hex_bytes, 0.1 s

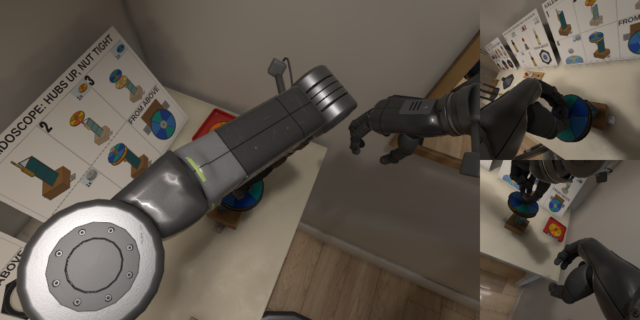R 233 449 267, 0 100 0, -83 0 56, 33, tips 15 23 124, 23 71 126, 6 70 125, -10 40 66, -22 39 60. L -3 488 233, 0 100 0, 96 0 29, 17, tips 15 -32 124, 24 -64 126, 6 -64 125, -10 -41 64, -21 -40 58. Base. Camera 691, -1 87 49, 100 1 0

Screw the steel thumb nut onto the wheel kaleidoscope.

800800800800800800A8D8008008008008008008008008008008008008008008008008008008017FE948FFF8008008008008008008008008008008007EF8028007EE800800800
